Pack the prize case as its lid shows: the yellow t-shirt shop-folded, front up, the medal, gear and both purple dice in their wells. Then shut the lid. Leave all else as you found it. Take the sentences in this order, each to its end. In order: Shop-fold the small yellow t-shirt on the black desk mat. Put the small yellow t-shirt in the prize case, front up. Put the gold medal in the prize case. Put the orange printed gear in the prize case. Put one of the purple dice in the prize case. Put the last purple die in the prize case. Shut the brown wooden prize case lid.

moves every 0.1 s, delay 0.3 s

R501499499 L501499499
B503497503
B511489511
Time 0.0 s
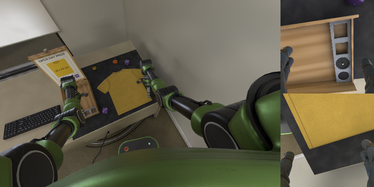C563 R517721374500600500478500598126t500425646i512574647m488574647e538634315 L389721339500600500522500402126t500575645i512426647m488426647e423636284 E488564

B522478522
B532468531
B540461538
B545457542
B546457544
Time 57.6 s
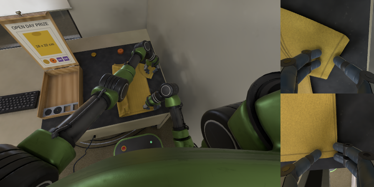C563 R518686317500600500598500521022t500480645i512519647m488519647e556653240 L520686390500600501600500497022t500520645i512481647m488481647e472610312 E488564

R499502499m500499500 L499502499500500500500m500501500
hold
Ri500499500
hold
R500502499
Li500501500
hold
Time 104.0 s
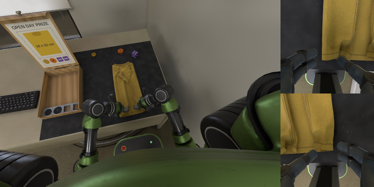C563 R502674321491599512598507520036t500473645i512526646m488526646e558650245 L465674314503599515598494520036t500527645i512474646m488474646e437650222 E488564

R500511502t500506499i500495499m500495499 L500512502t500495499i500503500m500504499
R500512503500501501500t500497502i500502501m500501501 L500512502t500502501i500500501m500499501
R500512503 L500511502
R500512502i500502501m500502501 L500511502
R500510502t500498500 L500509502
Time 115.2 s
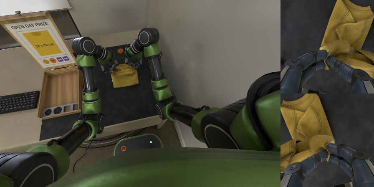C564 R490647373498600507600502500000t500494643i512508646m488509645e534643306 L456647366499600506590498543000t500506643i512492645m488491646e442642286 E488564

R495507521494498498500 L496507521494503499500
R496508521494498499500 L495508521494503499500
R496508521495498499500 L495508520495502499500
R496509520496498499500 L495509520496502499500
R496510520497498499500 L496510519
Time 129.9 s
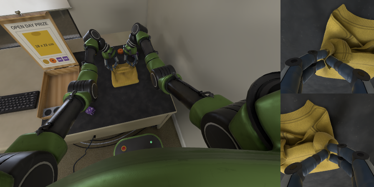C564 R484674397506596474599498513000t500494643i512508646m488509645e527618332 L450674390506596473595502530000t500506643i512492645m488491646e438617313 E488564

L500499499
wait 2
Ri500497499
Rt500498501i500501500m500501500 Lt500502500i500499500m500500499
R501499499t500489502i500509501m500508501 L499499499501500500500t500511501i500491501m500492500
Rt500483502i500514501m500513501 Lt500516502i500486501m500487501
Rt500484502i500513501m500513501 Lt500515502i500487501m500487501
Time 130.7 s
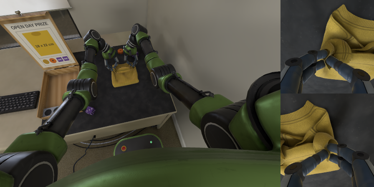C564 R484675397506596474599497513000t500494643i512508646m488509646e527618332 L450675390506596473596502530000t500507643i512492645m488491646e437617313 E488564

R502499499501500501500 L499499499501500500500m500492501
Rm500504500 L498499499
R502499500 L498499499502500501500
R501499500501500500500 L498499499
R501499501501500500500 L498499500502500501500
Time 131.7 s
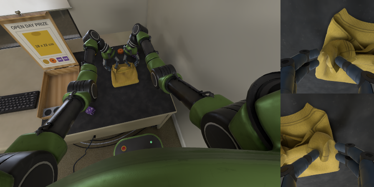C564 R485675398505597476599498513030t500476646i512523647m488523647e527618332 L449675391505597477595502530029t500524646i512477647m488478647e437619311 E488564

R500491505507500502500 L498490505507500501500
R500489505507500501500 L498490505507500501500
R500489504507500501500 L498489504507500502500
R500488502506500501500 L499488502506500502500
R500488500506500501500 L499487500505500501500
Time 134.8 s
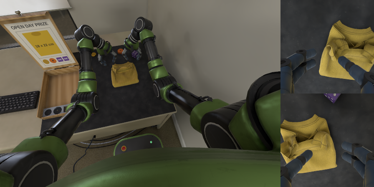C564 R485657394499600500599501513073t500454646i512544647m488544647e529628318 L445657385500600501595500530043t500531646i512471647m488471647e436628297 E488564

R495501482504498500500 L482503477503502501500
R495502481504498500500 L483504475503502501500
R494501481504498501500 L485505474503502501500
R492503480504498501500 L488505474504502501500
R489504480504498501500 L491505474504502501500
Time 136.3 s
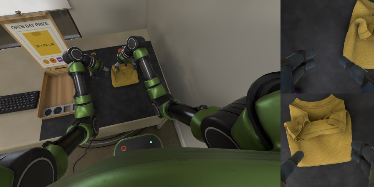C564 R476665380497599515598500520092t500445645i512554647m488554647e530642304 L435665365497599513597500523043t500531646i512470647m488470647e435646277 E488564

R497519498503500500500 L500510476503502501500
R498519500 L500509478503502501500
R499518500502500500500 L500508482
R500516501 L500507485502501501500
R500513501 L500506488
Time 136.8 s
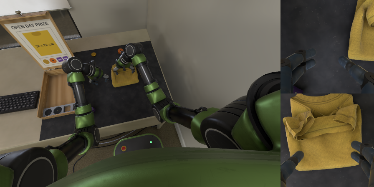C564 R473672379496598518598500522092t500445645i512554647m488554647e531645300 L435669356496598518598500520043t500531646i512470647m488470647e437651265 E488564

R500509501501500501500 L500504491501501501500
R500506500 L501502493
L501501496
hold
hold
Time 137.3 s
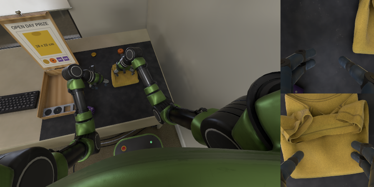C564 R472678379496598520598499522092t500445645i512554647m488554647e531646298 L435672351496598520598501519043t500531646i512470647m488470647e438653260 E488564

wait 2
R500499501
R500499503
R499499506
R499499509
R498500511
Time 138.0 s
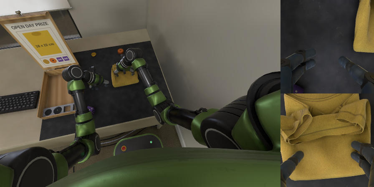C564 R472678380496598520598500522092t500445645i512554647m488554647e531646299 L435672350496598520598501518043t500531646i512470647m488470647e439653259 E488564

R498500512
R497500512
R497499513
R497499512
R498499512
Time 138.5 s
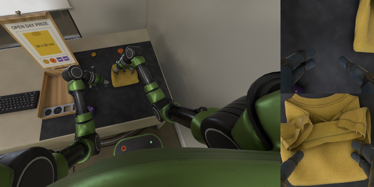C564 R471679384496598520598500522092t500445645i512554647m488554647e530644302 L435672350496598520598501518043t500531646i512470647m488470647e439653259 E488564

R498499512
R498499512
R498498512
R498497512
R498495511
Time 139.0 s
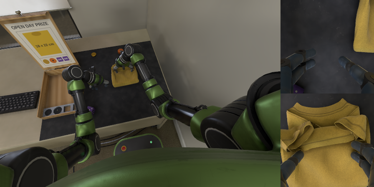C564 R470679389496598520598500522092t500445645i512554647m488554647e528641306 L435672350496598520598501518043t500531646i512470647m488470647e439653259 E488564

R498494511
R498492511
R498493510
R498492510
R498493510
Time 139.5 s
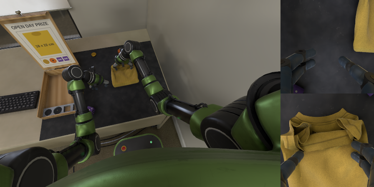C564 R469677393496598520598500522092t500445645i512554647m488554647e527638310 L435672350496598520598501518043t500531646i512470647m488470647e439653259 E488564

R498494510
R498495510
R498496510
R498497510
R498497510
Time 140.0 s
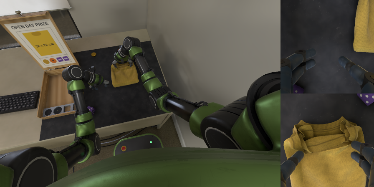C564 R468675398496598520598500522092t500445645i512554647m488554647e526635314 L435672350496598520598501518043t500531646i512470647m488470647e439653259 E488564

R498497509
R499498507
R499498505
R500498503
R500499501
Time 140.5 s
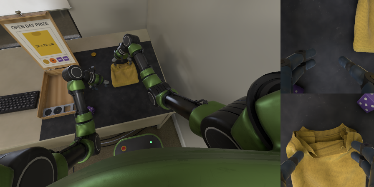C564 R467674401496598520598500522092t500445645i512554647m488554647e524632317 L435672350496598520598501518043t500531646i512470647m488470647e439653259 E488564

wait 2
R500499500
R500499501501500500500
R500500503
R500501504
R499501505
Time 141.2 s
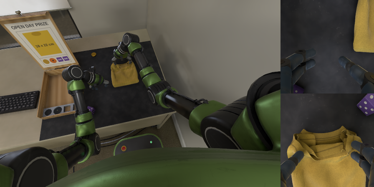C564 R467674402496598520598500522092t500445645i512554647m488554647e524631318 L435672350496598520598501518043t500531646i512470647m488470647e439653259 E488564

R499501506
R499501507501500501500
R499502507
R499503506
R499503505501500500500
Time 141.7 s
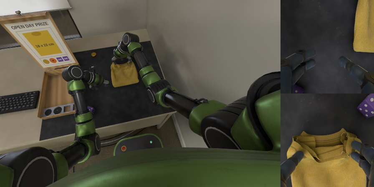C564 R466675404496598521598500522092t500445645i512554647m488554647e523630319 L435672350496598520598501518043t500531646i512470647m488470647e439653259 E488564

R499503505
R499503505
R499504505501500500500
R500505505502500500500
R500506505
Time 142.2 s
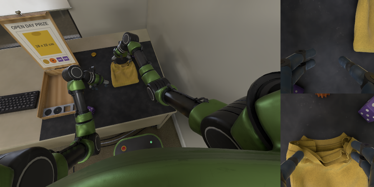C564 R466676407495597522598500522092t500445645i512554647m488554647e523628321 L435672350496598520598501518043t500531646i512470647m488470647e439653259 E488564

R500507504502500501500
R500508504
R500508503
R500507504501500500500
R499506503502500500500
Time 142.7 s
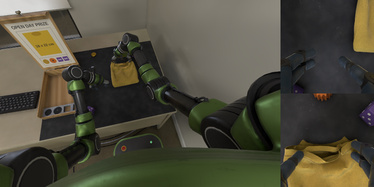C564 R465678409495597523598499522092t500445645i512554647m488554647e523628322 L435672350496598520598501518043t500531646i512470647m488470647e439653259 E488564

R499503504
R499502503
R500500504
R500498504
R500496503
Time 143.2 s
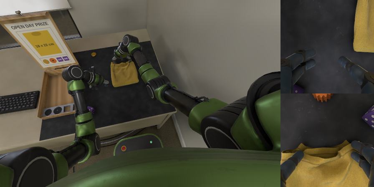C564 R465681411495597525598500522092t500445645i512554647m488554647e522627322 L435672350496598520598501518043t500531646i512470647m488470647e439653259 E488564

R500495502
R500493500499500500500
R501491499
R502487499498500500500
R502484498498500500500
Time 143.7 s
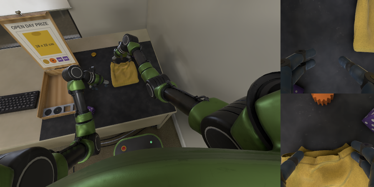C564 R465681412495597526598500522092t500445645i512554647m488554647e522625323 L435672350496598520598501518043t500531646i512470647m488470647e439653259 E488564

R503480498498500500500
R503478497498500500500
R503476497498500499500
R503476496
R503479496
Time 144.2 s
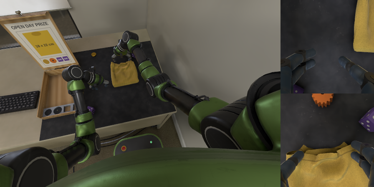C564 R465676412495597523598500522092t500445645i512554647m488554647e522625324 L435672350496598520598501518043t500531646i512470647m488470647e439653259 E488564

R503483496499500500500
R502489496
hold
hold
hold
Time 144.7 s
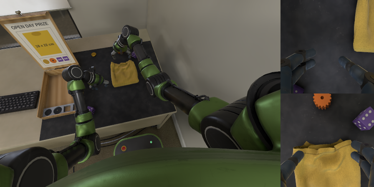C564 R466668411496598521598500522092t500445645i512554647m488554647e522624325 L435672350496598520598501518043t500531646i512470647m488470647e439653259 E488564

hold
R501498499 L500498499
R501494499e499492502 L500494499e500494501
R501487499e499485502 L500487499e500488501
R500479499e499477502 L500479499e500479500
R500472499e499471502 L501472499e500474501
R500465499e499468503 L501466499e499470503
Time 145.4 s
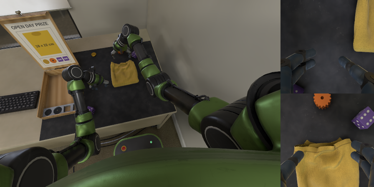C564 R466666411495598521598500522092t500445645i512554647m488554647e522623325 L435671350496598520598501518043t500531646i512470647m488470647e439652259 E488564

R501463499e499467503 L501463499e499469504
R501464499e499467503 L500464500e499469503
R501467499e499467502 L500467500e499469502
R501468499e499467502 L500469500e500469501
R501469499e499467502 L501469499e500469500
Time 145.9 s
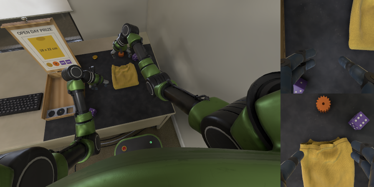C564 R464664406495598521597500523092t500445645i512554647m488554647e521621320 L433669345495598520598501519043t500531646i512470647m488470647e438650254 E488564

R501469499e499467502 L501469499e500469500
R501469499e499467502 L501469499e500469500
R500467499e499467502 L500468499e500469501
R500468499e499467502 L500468499e500469501
R500468499e499467502 L500468499e500469501
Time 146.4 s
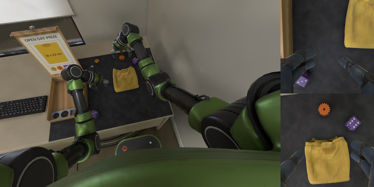C565 R465665405495598521598500522092t500445645i512554647m488554647e521624319 L434670344496598520598501518043t500531646i512470647m488470647e437653254 E488564

R501468499e499467502 L501468499e500469501
R501469499e499467502 L501469499e500469501
R501469499e499467502 L501469499e500469501
R501472499e500468502 L501472499e500470499
R501477499e500470501 L500477499e500472498
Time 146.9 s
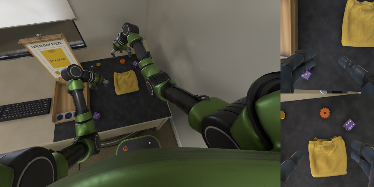C564 R466663411496598521598500521092t500445645i512554647m488554647e522621325 L435668350496598520598501518043t500531646i512470647m488470647e438650260 E488564

R501485499e500478501 L500485499e500480499
hold
hold
hold
R500498499
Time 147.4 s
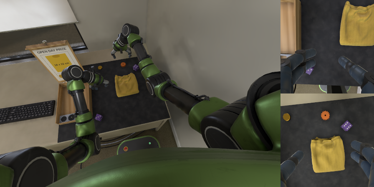C564 R467665407495598521598500522092t500445645i512554647m488554647e522622321 L435670346496598520598501518043t500531646i512470647m488470647e439651255 E488564

hold
hold
R504498497t500509501i500493500m500492500 L502500499501501500500t500501500i500499500m500499500
R508499497t500513501i500489500m500489500 L504503500501502501500
R513500496t500512500m500489500 L506506501501504501500
R517500495499500500500t500504500i500496500m500496500 L507508501500506502500t500501500i500499500
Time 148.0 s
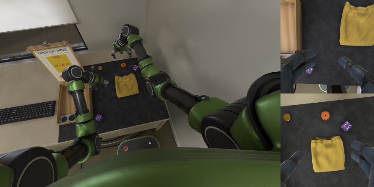C564 R470667406496598521598500519092t500445645i512554647m488554647e524624319 L437672346496598520599501516043t500531646i512470647m488470647e439653255 E488564

R522500494t500504499i500497499m500496499 L509511502500508502500
R526501493i500497500m500497500 L511513502500509502500
R529502492i500495500m500496500 L512515503501511503500
R532503490499500500500t500505500i500496500m500496500 L514517503501512503500
R536504488t500511499i500492499m500491499 L515520504501514504500
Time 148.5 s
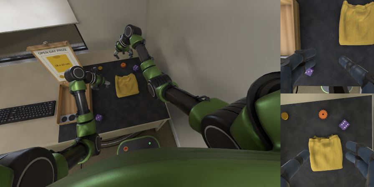C564 R475667405496598520598500519068t500458646i512543647m488542646e527627317 L439675347496598521600503509045t500532646i512469647m488469647e439653255 E488564

R539505486t500500501i500499500m500499500 L517522504501515504500
R541506485499500499500t500497500 L517523505501516504500
R541507484 L518523505501517504500
R540508484499500499500 L518523505501517505500
R539508483t500499500 L518522505501517505500
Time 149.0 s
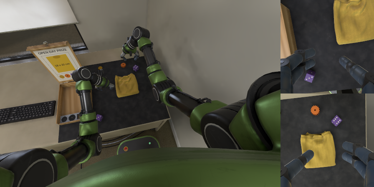C564 R488669401496598520598500519055t500464645i512537646m488536646e534634312 L445682348495597523599507492046t500532646i512469647m488469647e441653255 E488564

R538509483498500500500 L518522506502517505500
R537509482 L518522506502517504500
R536510481 L518522506501517504500
R535510481 L519521505501518504500
R534510480499500499500 L518521505499519504500
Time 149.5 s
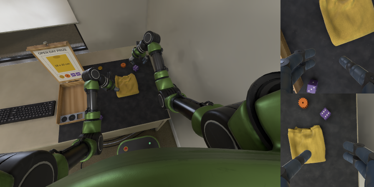C564 R503672394496598518598500519062t500460645i512539647m488539647e541640305 L451691351494597525595513471046t500532646i512469647m488469647e442652257 E488564

R533510480 L518520505498521504500
R531512479498500499500 L518520506497522504500
R531514478 L518519507497523504500
R530514477 L518519507496523505500
R530515476 L518519507496523505500
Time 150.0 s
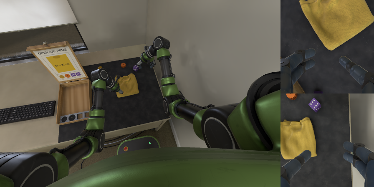C564 R513676389496598517597500522062t500460645i512539647m488539647e546645301 L456699354495596526585518451046t500532646i512469647m488469647e445651262 E488564

R528516475499500500500 L518518506496523505500
R528517474 L518518506496522504500
R526518474 L518518506496522504500
R525519474499500499500 L518517507496522504500
R523519474 L517516506496521504500
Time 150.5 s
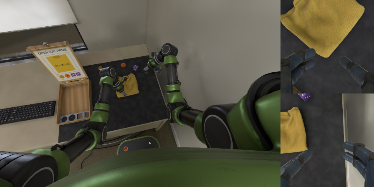C564 R523681382496599516598500522062t500460645i512539647m488539647e550648293 L463706356496597523567520429046t500532646i512469647m488469647e447648270 E488564

R521518475 L515514506497520504500
R518516477499500500500 L514512505497518503500
R516515479 L512510504497516503500
R513512482 L511509503498513502500
R511511484 L508508502498511502500
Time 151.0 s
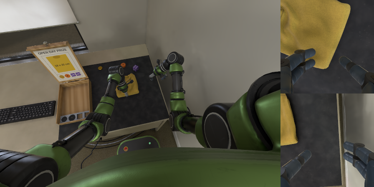C564 R534689372497599515597500522062t500460645i512539647m488539647e553652282 L470714360497598519541518411046t500532646i512469647m488469647e452642281 E488564

R508509487 L507506502499509502500
R506507490 L505504502499507501500
R504504493 L504502501499505501500
hold
hold
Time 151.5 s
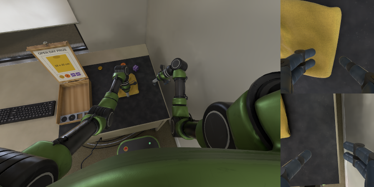C564 R538694366496599514597501522062t500460645i512539647m488539647e553653276 L474717361497599516525517405046t500532646i512469647m488469647e455638286 E488564

hold
hold
L499501499
L499502499
L499505500
L499507500
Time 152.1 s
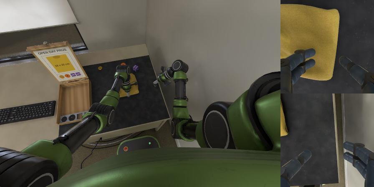C564 R539695364496599514598500522062t500460645i512539647m488539647e554653275 L474718361496599515522516404046t500532646i512469647m488469647e456637288 E488564

L499510499
L498511499
L498512499
L498511500
L498511499
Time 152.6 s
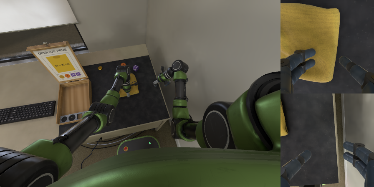C564 R539695364496599514598500522062t500460645i512539647m488539647e554653275 L474720362496599515522516404046t500532646i512469647m488469647e456636289 E488564

L499511499
L499511499
L499511499
L499508499
L499506499
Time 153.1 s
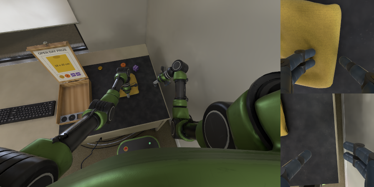C564 R539695364496599514598500522062t500460645i512539647m488539647e554653275 L474725362496599515522516404046t500532646i512469647m488469647e456634292 E488564

L499504499
hold
L499500499
hold
hold
